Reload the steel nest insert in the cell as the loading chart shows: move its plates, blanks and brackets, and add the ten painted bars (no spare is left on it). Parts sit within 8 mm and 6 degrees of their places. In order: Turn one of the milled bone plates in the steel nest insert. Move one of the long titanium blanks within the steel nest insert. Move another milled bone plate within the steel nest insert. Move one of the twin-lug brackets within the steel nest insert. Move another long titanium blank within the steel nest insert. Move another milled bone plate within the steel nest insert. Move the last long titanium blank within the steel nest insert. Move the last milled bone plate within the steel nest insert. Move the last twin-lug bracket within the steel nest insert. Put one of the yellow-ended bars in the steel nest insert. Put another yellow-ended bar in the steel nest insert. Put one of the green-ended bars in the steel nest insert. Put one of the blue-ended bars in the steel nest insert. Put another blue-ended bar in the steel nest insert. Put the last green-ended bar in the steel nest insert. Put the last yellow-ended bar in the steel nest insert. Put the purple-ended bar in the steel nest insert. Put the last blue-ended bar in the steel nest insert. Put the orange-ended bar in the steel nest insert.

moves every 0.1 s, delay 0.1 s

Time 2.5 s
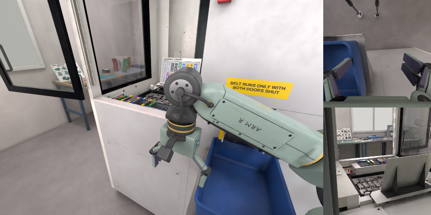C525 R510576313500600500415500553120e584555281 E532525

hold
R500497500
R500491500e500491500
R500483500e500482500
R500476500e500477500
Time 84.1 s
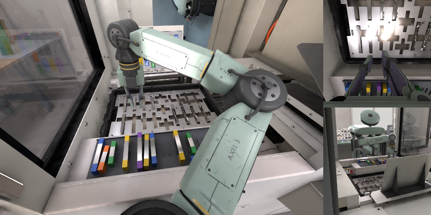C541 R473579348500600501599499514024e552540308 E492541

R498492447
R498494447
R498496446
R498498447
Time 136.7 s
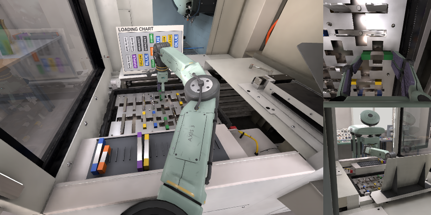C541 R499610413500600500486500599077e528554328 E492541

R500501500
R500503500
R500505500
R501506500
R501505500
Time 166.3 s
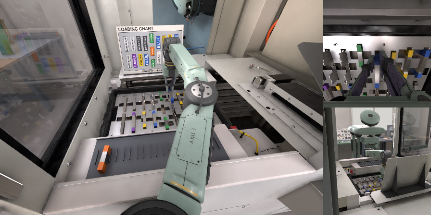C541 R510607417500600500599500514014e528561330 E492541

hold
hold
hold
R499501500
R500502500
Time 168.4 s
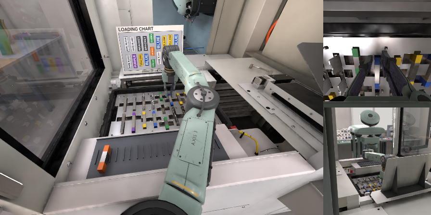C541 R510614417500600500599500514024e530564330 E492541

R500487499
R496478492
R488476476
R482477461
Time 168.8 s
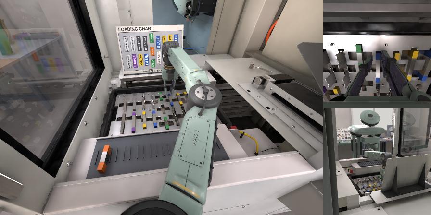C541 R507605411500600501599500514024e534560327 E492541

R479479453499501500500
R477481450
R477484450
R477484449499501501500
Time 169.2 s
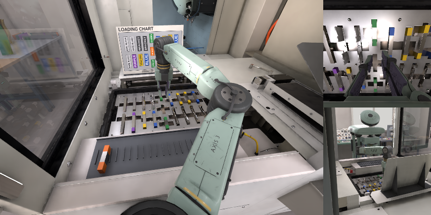C541 R499599393501600501599499513024e547555318 E492541

R476484449
R476485450e514493486
R476486449e511493488
R477486449499501500500
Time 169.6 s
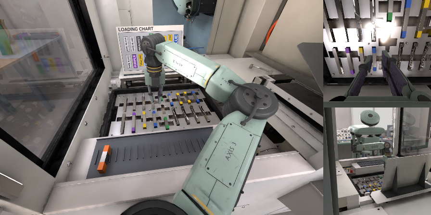C541 R489592371500600501599500512024e554551311 E492541

R476486449
R475487448
R476488450498501501500
R476488449
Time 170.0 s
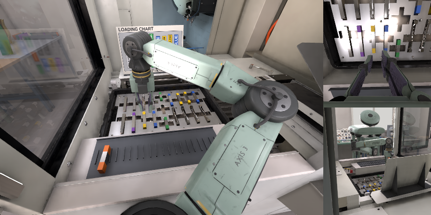C541 R479587350500600501599500511024e556546307 E492541

R476488450
R476488449499501500500
R476489449
R476490448e491485499
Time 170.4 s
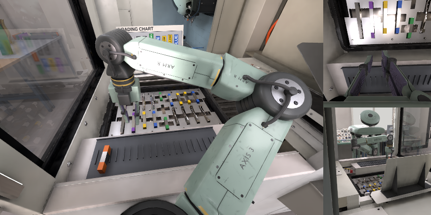C541 R469582328501600501600499509024e554538304 E492541

R475491448e487492507
R475492449499501501500e483498514
R476494450e479500519
R481498460e480503519
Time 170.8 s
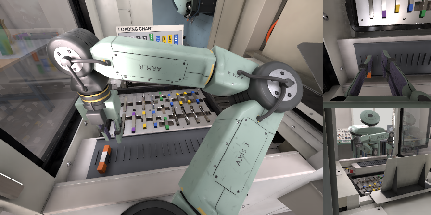C541 R459579307500600501600500508024e548536309 E492541

R487505473e485504514
R493508485
R497505494
hold
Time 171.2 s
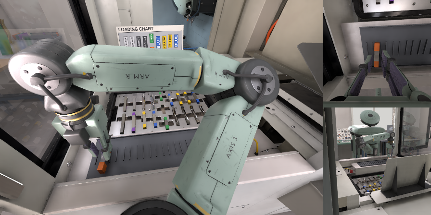C541 R456581299500600501600500508024e544536312 E492541

R499500500
hold
hold
R500507500500502500500
R500513500500503500500
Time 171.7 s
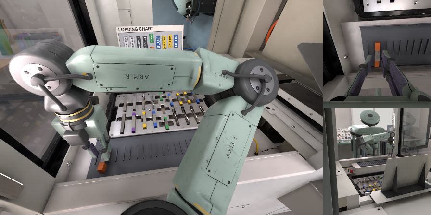C541 R455581299500600500600500508024e544537312 E492541

R500514500
R500511500
hold
hold
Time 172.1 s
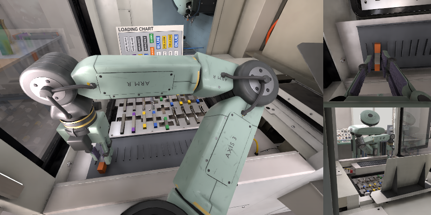C541 R455586299500600500600500506024e544538312 E492541

R500500500
hold
R500500500500501500476
R500500500
R500500500500500500500
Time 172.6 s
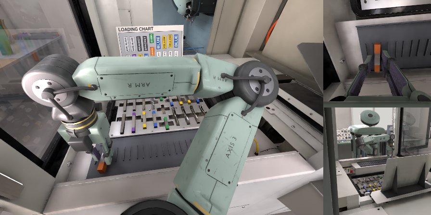C541 R455586299500600500600500505021e544538312 E492541

hold
hold
hold
R500499500
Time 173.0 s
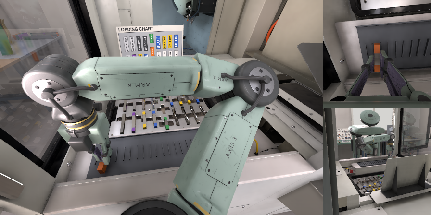C541 R456586299500600500600500505014e544538312 E492541

R500491501
R502482504
R510480518
R518484533500499500500
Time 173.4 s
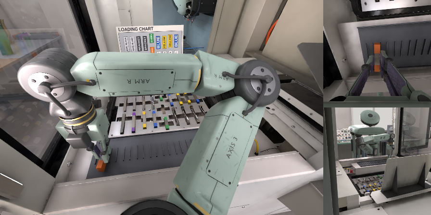C541 R456582300500600500600500506014e546537311 E492541

R523492544
R525498547500499499500e516521499
R526502549500498499500e515520498
R525504549e515506490
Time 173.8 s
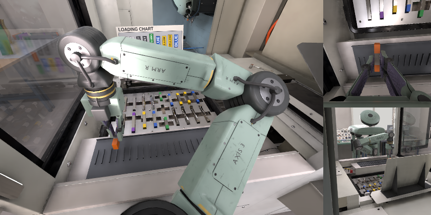C541 R466579319500600499600501507014e553546310 E492541

R525506549501499500500e513502489
R525507548502499500500e510505493
R526510549501498500500e508500492
R526511549e505498494
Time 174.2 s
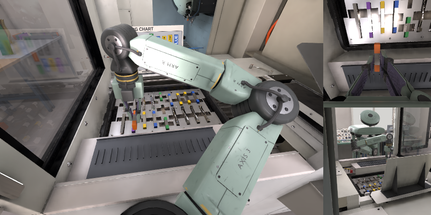C541 R477582339499600499600501509014e557547306 E492541

R526512548502499499500
R525514548502498499500
R524516548
R524518547501499500500
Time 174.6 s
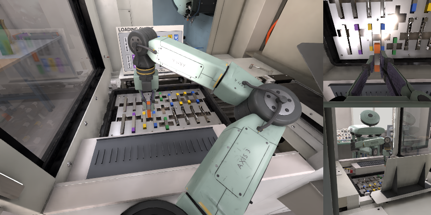C541 R487587360500600499599500512014e557550308 E492541

R523522545501499500500e496507507
R522525544501498500500e494502506
R520529538e495506507
R516532531
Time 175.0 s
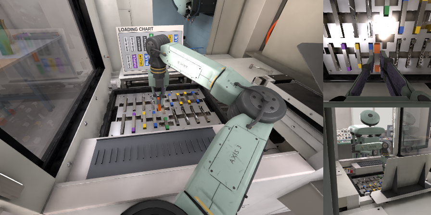C541 R497597378499600499599501513014e555553312 E492541

R509529519
R504523509
R501513503
hold
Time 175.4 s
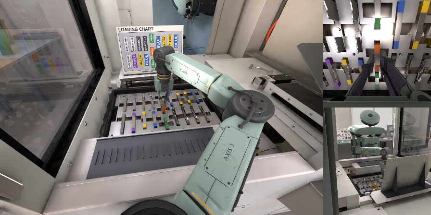C541 R501608385500600499599500514014e555558313 E492541

hold
hold
R499500500
R499502500
R499504500
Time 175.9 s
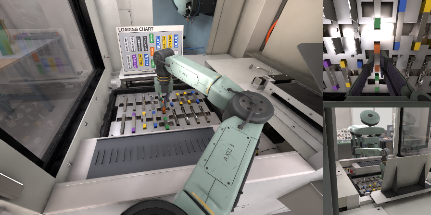C541 R501609385500600500599500514014e555559313 E492541

R500505500
R500505500
R500505500
R500505500
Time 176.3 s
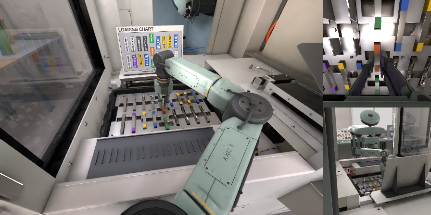C541 R501612385500600500599500514014e555560314 E492541

R500506500
R500506500
R500504500
R500502500
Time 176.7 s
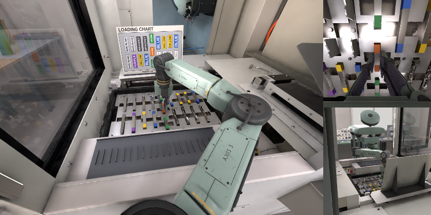C541 R501614385500600500599500514014e555561314 E492541

hold
hold
R500501500500500500514
R500501500500500500510
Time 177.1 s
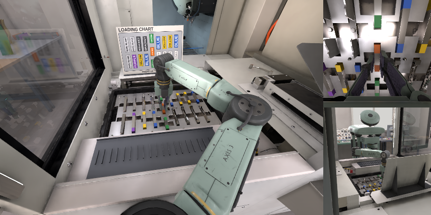C541 R501614385500600500599500514014e555561314 E492541

hold
hold
hold
hold
R500492500500500500540
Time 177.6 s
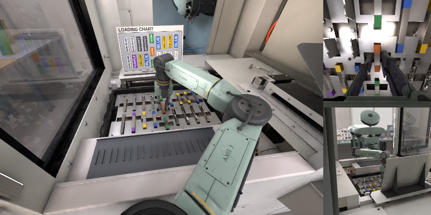C541 R501614385500600500599500514024e555561313 E492541

R500483500500500500540
R500471501500500500540
R500463502500500500540
R500456503500500500540
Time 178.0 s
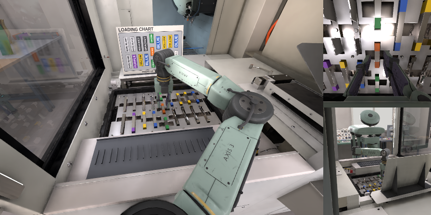C541 R501605386500600500599500514042e554555313 E492541

R500453503500500499540
R499452503500500500540
R500453503500500500540
R500456503500500500540
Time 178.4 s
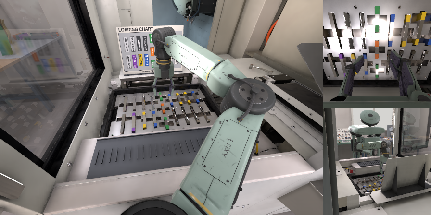C541 R501585387499600500599501513077e548546314 E492541

R500459503500500500539
R499470502
R500480502
R500491501
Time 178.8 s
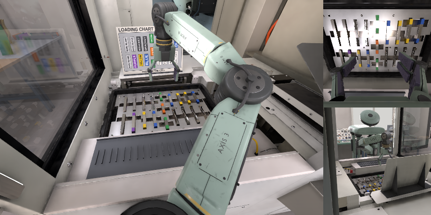C541 R500570388499600500599501514112e543540314 E492541

R500498501
hold
hold
R500500500
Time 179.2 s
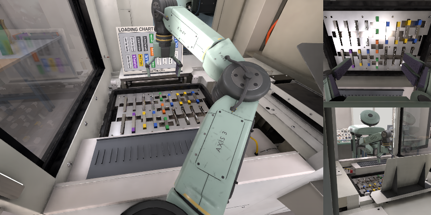C541 R501569388500600500599500513120e543539314 E492541

hold
hold
hold
hold
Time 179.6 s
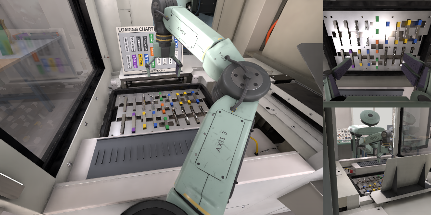C541 R501569388500600500599500513120e543539314 E492541

hold
hold
hold
hold
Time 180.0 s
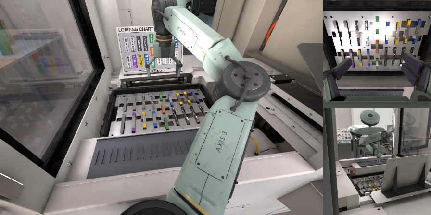C541 R501569388500600500599500513120e543539314 E492541

done
